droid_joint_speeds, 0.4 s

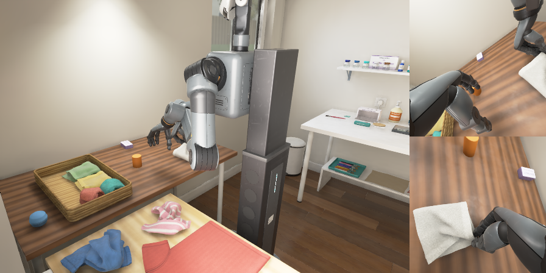R joints 41 36 -68 98 51 -79 24, 458 -73 795, -42 -38 -83, 60 57 -56, 0, tips 16 39 124, 24 53 126, 6 46 124, -13 48 121. L joints -27 26 -35 139 -19 -74 42, 363 171 884, 0 0 -100, -100 -9 0, 74, tips 16 -2 124, 28 -92 125, 6 -92 124, -17 -92 121. Torso joints 712. Base. Camera -560 910 1378, 61 -70 -36, -75 -66 2

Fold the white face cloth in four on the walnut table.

[-0.03, -0.04, 0.06, -0.08, -0.03, -0.03, 0.26, 1.00, 0.000, 0.000, 0.000, 0.000, 0.000, 0.000, 0.000, 0.000, 0.000, 0.000, 0.000, 0.000, 0.00, 0.00, 0.00, 0.00, 0.00, 0.00, 0.00, 0.23, 0.000, 0.000, 0.000, 0.000, 0.000, 0.000, 0.000, 0.000, 0.000, 0.000, 0.000, 0.000, 0.000, 0.000, 0.000, 0.000]
